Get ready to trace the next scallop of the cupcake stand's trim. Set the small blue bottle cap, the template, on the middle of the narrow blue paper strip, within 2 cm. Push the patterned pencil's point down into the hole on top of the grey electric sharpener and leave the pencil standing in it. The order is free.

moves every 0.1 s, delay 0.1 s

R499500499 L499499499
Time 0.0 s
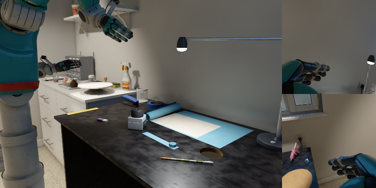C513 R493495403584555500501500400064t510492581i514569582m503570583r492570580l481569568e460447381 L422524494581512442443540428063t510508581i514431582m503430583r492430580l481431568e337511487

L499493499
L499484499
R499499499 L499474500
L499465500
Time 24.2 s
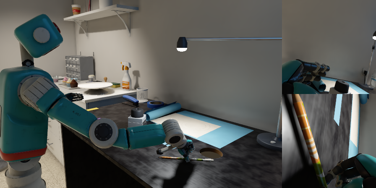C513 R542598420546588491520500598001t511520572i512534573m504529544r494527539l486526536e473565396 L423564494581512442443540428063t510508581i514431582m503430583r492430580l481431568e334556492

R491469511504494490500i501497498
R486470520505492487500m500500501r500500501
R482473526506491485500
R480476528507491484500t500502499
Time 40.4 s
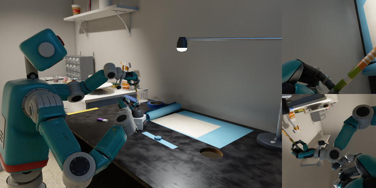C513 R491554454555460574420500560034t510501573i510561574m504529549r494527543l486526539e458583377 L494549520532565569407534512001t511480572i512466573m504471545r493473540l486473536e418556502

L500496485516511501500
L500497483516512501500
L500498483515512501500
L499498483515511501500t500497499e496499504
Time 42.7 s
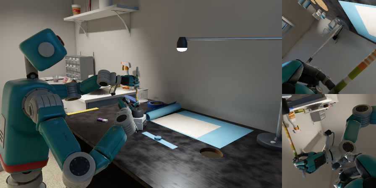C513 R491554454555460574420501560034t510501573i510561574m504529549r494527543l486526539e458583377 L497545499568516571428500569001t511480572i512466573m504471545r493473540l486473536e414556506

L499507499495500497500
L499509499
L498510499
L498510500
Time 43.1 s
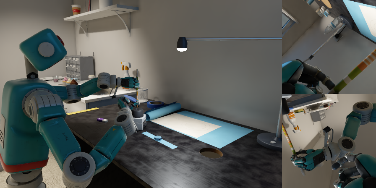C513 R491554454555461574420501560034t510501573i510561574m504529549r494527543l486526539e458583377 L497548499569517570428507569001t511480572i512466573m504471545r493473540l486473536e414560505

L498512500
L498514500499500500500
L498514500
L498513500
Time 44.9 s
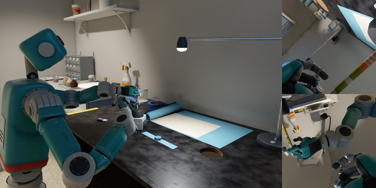C513 R491554454555460574420501560034t510501573i510561574m504529549r494527543l486526539e458583377 L497557499569518570428507569024t510493572i510447573m504471547r493474542l486474538e412566504

L494498496
L487497488
L480493481
L475486476
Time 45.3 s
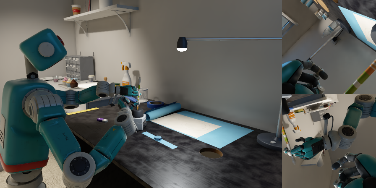C513 R491554454555460574420501560034t510501573i510561574m504529549r494527543l486526539e458583377 L494557495569518570428507569024t510492572i510446573m504471549r493474543l486475539e411567505

L475483476
L479484480
L485489487
L493495494
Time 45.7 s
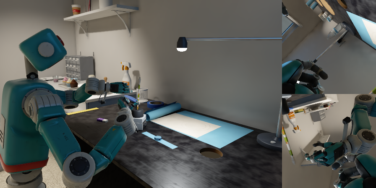C513 R491554454555460574420501560034t510501573i510561574m504529549r494527543l486526539e458583377 L485551487569518570428507569024t510492572i510446573m504471549r493474543l486475539e411566505

hold
hold
L498499500
hold
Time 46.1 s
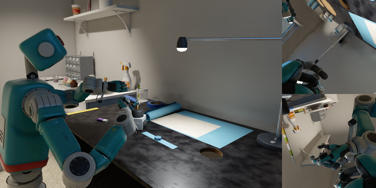C513 R491554454555460574420500560034t510501573i510561574m504529549r494527543l486526539e458583377 L484550485569518570428507569024t510492572i510446573m504471549r493474543l486475539e412566505

hold
hold
hold
hold
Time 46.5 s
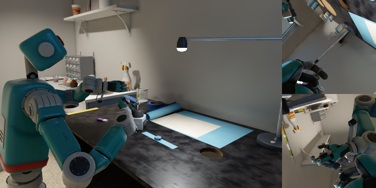C513 R491554454555461574420501560034t510501573i510561574m504529549r494527543l486526539e458583377 L484550485569518570428507569024t510492572i510446573m504471549r493474543l486475539e412566505

hold
hold
hold
hold
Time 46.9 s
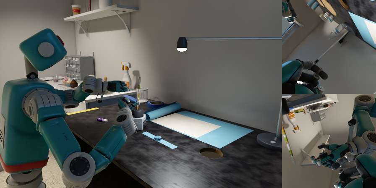C513 R491554454555461574420501560034t510501573i510561574m504529549r494527543l486526539e458583377 L484550485569518570428507569024t510492572i510446573m504471549r493474543l486475539e412566505

done
